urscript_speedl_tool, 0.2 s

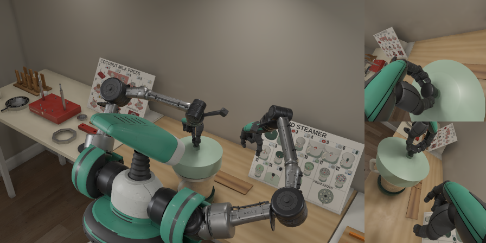R 241 921 1246, 1 100 -1, -61 1 80, 35, tips 15 12 125, 15 81 126, 6 44 74, -10 40 66, -21 39 60. L 41 931 1327, 0 100 0, 10 0 -100, 27, tips 15 -26 124, 24 -67 125, 6 -68 125, -10 -43 56, -22 -42 51. Base. Camera 1234, -1 54 84, 100 2 0

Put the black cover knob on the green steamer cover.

speedl(in_tool([0.000, 0.000, 0.000, 0.00, 0.00, 0.00]), a=5) # right
rq_move(163) # right
set_thumb([0.000, 0.000, 0.000]) # right
set_index([0.000, 0.000, 0.000]) # right
set_middle([0.000, 0.000, 0.000]) # right
set_ring([0.000, 0.000, 0.000]) # right
set_little([0.000, 0.000, 0.000]) # right
speedl(in_tool([-0.001, -0.001, 0.009, 0.00, 0.00, 1.00]), a=5) # left
rq_move(222) # left
set_thumb([0.000, 0.000, 0.000]) # left
set_index([0.000, 0.000, 0.000]) # left
set_middle([0.000, 0.000, 0.000]) # left
set_ring([0.000, 0.000, 0.000]) # left
set_little([0.000, 0.000, 0.000]) # left
set_base([0.000, 0.000, 0.00])
